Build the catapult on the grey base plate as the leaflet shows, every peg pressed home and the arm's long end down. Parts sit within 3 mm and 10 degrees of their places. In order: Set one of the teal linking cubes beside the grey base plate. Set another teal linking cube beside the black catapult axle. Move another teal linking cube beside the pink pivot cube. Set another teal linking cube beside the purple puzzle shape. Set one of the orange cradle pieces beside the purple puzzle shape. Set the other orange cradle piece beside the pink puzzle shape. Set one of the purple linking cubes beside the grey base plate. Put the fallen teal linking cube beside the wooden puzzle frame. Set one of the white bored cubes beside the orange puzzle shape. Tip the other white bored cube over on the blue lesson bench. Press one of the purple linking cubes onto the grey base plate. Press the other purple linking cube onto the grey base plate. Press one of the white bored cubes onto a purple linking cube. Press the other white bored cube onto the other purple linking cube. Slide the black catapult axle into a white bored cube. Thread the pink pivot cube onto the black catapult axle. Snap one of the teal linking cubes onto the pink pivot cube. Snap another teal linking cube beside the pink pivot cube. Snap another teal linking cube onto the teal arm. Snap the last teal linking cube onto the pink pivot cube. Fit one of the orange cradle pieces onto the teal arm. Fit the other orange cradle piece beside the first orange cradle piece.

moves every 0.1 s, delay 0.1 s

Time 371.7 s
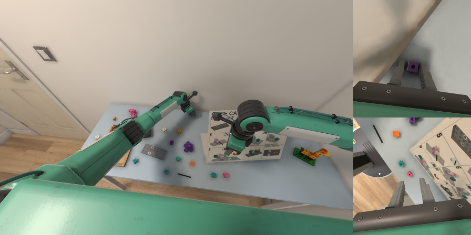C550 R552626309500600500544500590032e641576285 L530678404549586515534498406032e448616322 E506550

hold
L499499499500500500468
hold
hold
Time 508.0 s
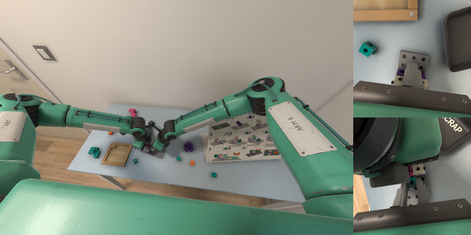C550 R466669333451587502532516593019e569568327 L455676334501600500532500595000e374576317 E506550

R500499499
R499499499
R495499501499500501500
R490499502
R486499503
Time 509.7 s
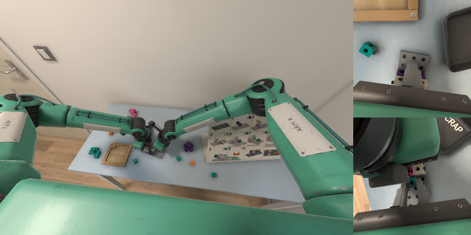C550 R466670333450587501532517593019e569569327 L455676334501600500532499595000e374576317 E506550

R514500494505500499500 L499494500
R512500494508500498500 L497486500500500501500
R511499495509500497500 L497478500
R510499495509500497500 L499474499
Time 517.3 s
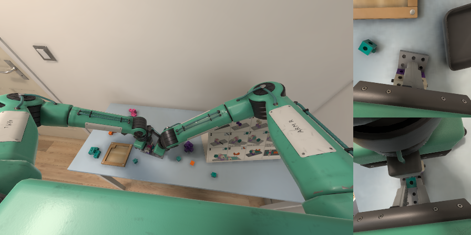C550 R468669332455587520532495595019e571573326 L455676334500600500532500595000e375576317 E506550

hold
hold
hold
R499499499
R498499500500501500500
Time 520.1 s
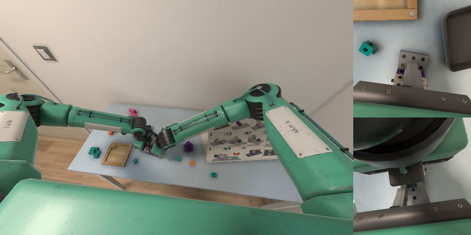C550 R465670333456587521533494594019e569573326 L455676335499600500532500595000e375576317 E506550

R498499500
R500499499
R501499499
R501499499
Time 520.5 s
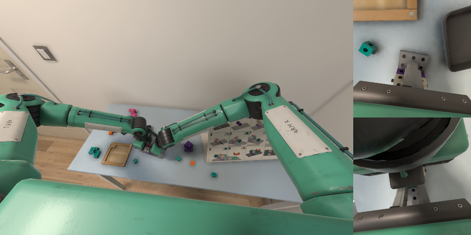C550 R465669333456588521533494594019e568573326 L455676335500600500532500595000e375576317 E506550

hold
hold
R500499499499500501504
R499499499498500501500
R498499500497500501500
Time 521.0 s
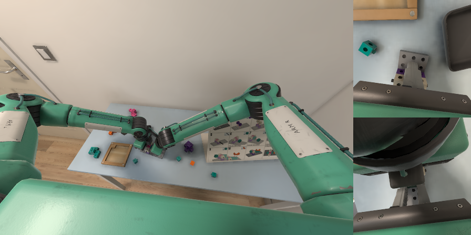C550 R465669333456587521533494594019e569573326 L455676334500600500532500595000e375576317 E506550

R497499500497500501500
R496499501
R495499501
hold
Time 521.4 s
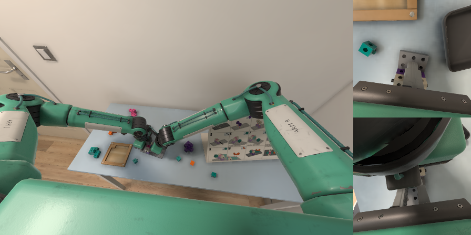C550 R465669333456588517533498595019e568572327 L455676335500600500532500595000e375576317 E506550

hold
R499499499
R501499499
R501499499
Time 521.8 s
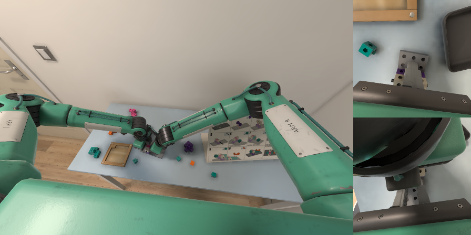C550 R465669333456588517533498595019e568572326 L455676335500600500532500595000e375576317 E506550

hold
R500499499
hold
R500499499500500501490
R498499499
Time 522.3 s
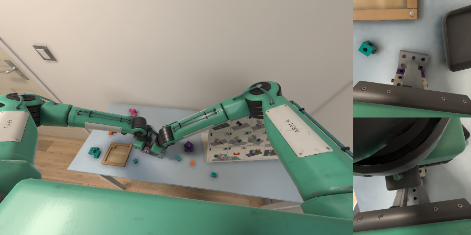C550 R465669333455588517532498595019e568572326 L455676335500600500532500595000e375576317 E506550

R497499500
R495499501
R494499501500501500500
R493499501e491497501
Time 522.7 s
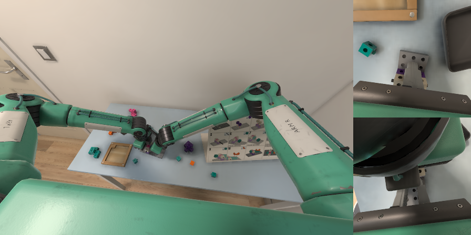C550 R465669334456588517533499595019e568572327 L454676335499600500532500595000e374576317 E506550

R493500502e490497501
R494500501500500501500e494501500
hold
R498500500
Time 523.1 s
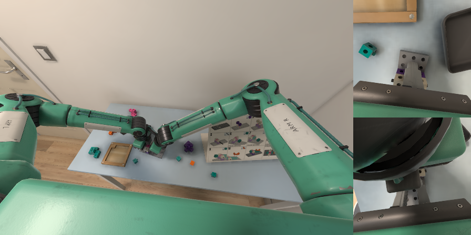C550 R464669334456588516533499594019e566570327 L454676335499600500532500595000e374576317 E506550

R500499499
R502499499
R503499498501500502500
hold
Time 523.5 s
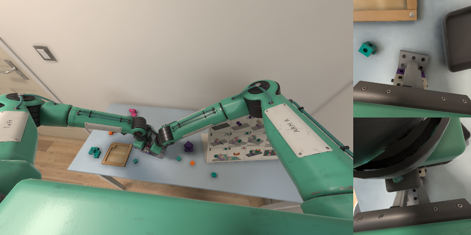C550 R465670333456588516533499594019e567571327 L455676335500600500532500595000e375576317 E506550

hold
R500499499
hold
R500499499500500500513
R501499499
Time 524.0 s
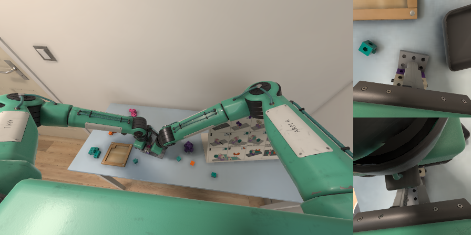C550 R465670333455588517533499594019e568572326 L455676334500600500532500595000e375576317 E506550

R502497498
R506489497
R510477496
R514464495
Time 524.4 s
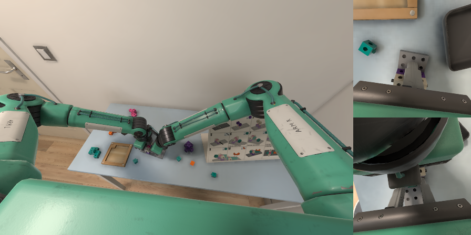C550 R466668333455588517533499594032e569570326 L455676334500600500532500595000e375576317 E506550

R516454493500499500500e516460501
R519449491
R523447489500499499500
R530450487
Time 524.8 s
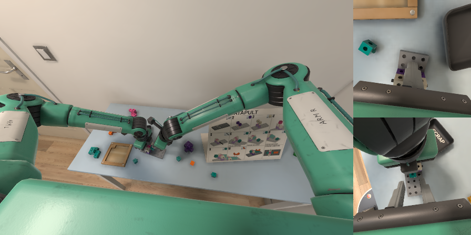C550 R473649330455588517532499595032e578555326 L455676334500600500532500595000e375576317 E506550

R537454484499499499500e536456485
R543461481499499499500e540461480
R548469479499498499500e545468476
R552480477499498499500e549478473
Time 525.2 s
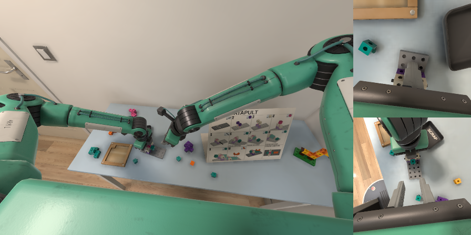C550 R488629324456588516531498595032e593536320 L455676334500600500532500595000e375576317 E506550

R555489477499499499500e552486469
R556501476499499498500e551496468
R555510476e549504467
R553519477499499499500e554524464
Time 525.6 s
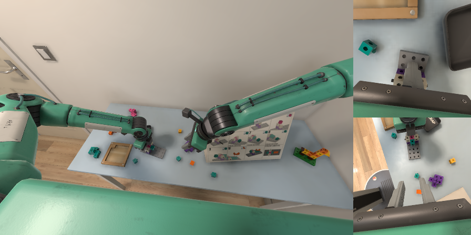C550 R510623314457589514529499596032e615530307 L455676334500600500532500595000e375576318 E506550

R550526478499498499500e555542460
R547533480e552553455
R543539482500499498500e545555453
R537544483e532548458
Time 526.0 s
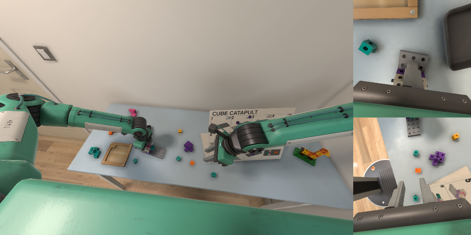C550 R532635305457590512527500596032e639546289 L455676334500600500532500595000e374576318 E506550

R532548485e524543460
R526548489e514534471
R520546491500499499500e506528482
R513538494e503525488
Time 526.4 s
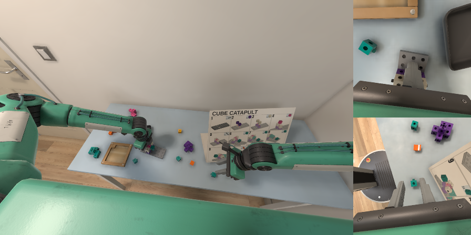C550 R545652299458590512527500596032e650565272 L455676335500600500532500595000e374576318 E506550

R508526496e501518492
R504513498
R500503499
hold
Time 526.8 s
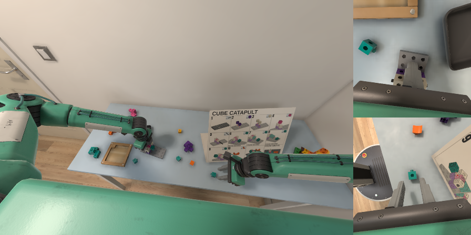C550 R551667297459591511525500597032e651573268 L455676335500600500532500595000e374576318 E506550

hold
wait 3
R499499500
hold
R499500500
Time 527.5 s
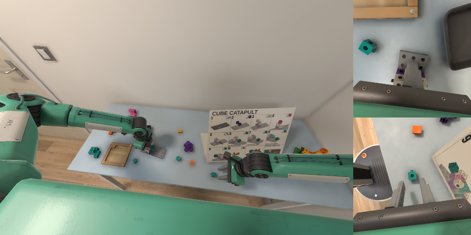C550 R551667297459591511526500597032e651573268 L455676335500600500532500595000e374576318 E506550

hold
hold
R495510500500502499500
R492520500500504499500
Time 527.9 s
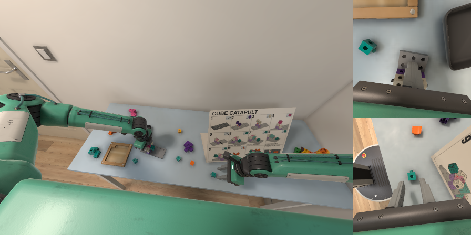C550 R551667297459591511526500597032e651573268 L455676335500600500532500595000e374576318 E506550

R491522500499503499500
R493518501500502499500
R496509501
R499502499
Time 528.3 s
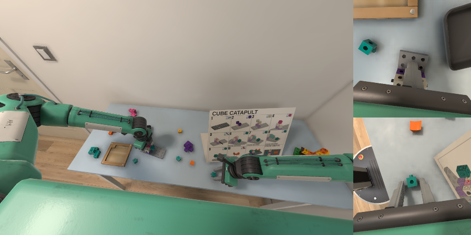C550 R547676298461591512530500596032e647581272 L455676334500600500532500595000e374576318 E506550

hold
hold
hold
R500500499500500500468
hold
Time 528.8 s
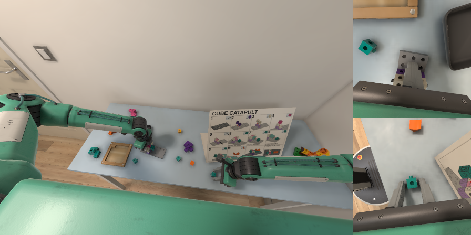C550 R547677298461591513530499595032e647581273 L455676335500600500532500595000e374576318 E506550

hold
hold
R499493499
R499482499
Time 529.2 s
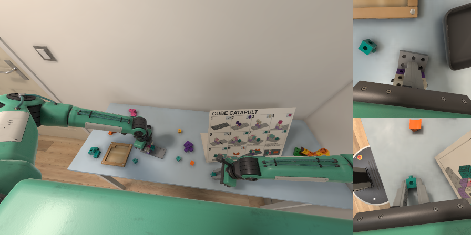C550 R547677298461591513530500595019e647581273 L455676335500600500532500595000e374576318 E506550

R492473503
R478469509e491489522
R464471515e479496537
R454476519e469502546
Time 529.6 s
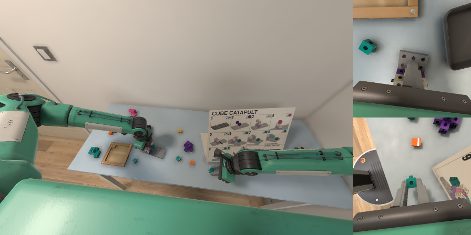C550 R541665301461591513530499595019e646578276 L455676335500600500532500595000e374576318 E506550

R448482521500501501500e462506549
R445487523
R445491522500501501500
R445495522500501501500
